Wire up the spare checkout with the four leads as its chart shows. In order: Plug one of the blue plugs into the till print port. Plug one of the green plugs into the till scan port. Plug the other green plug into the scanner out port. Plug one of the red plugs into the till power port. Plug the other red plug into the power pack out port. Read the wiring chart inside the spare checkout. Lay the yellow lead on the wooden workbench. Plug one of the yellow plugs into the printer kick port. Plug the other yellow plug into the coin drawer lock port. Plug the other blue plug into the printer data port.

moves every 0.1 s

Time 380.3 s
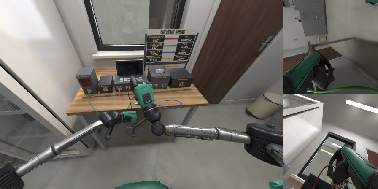C543 R489565339455511588495401510000t517538607i519551609m507545564r490543556l478542551e595575277 L485639344503564577403484518000t517459607i519449608m506456566r491460558l479460553e404588254 E494534

Li501501499m500499498r499498500l500499499
Lt501499498m500499500l500499501
Lm500500502r500499502l500500502
Lt500498499
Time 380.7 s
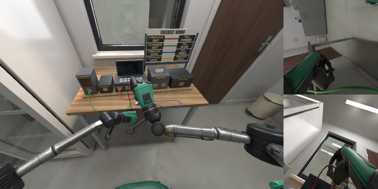C543 R489565339455511588495401510000t517538607i519551609m507545564r490543556l478542551e595575277 L485639344503564577403484518000t518460606i520448608m506456566r490458559l478459553e404588254 E494534

Lt500496498i500503498m500501502r500500502l500501502
Lt501494497i501506497m500499500r499500500l501500500
Lt501493497m500499498r500499498l500499498
Lm500500497
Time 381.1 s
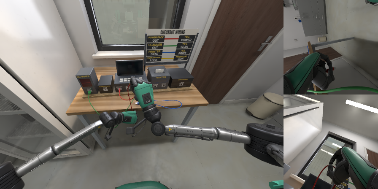C543 R489565339455511588495401510000t517538607i519551609m507545564r490543556l478542551e595575277 L485639344503564577403484518000t517459606i522449608m506455566r490458559l478459553e404588254 E494534

Lm500500497r500499497l500499498
Lt501493497i499506497
Lt501495498i499505497
Lt501503499i498498498m500501504r500501502l500500501
Lt500511501i497489500m500499507r500502506l501502506
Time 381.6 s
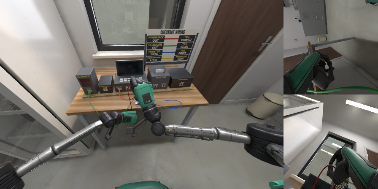C543 R489565339455511588495401510000t517538607i519551609m507545564r490543556l478542551e595575277 L485639344503564577403484518000t517459606i521449608m506456564r490458557l478458552e404588254 E494534

Lt500514501i497484500m500501510r500502508l501503506
Lt499512502i497487501l500502505
Lr500501503l500501502
Lt500502499r500500502l500500502
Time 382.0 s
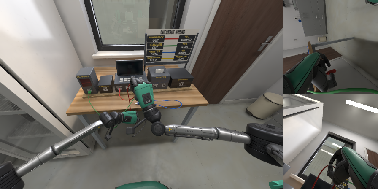C543 R489565339455511588495401510000t517538607i519551609m507545564r490543556l478542551e595575277 L485639344503564577403484518013t517473608i518433608m506457574r490460565l478461558e404588254 E494534

hold
hold
hold
hold
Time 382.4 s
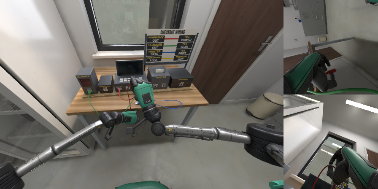C543 R489565339455511588495401510000t517538607i519551609m507545564r490543556l478542551e595575277 L485639344503564577403484518013t517473606i517433608m506457574r490460566l478461560e404588254 E494534

hold
hold
hold
hold
hold
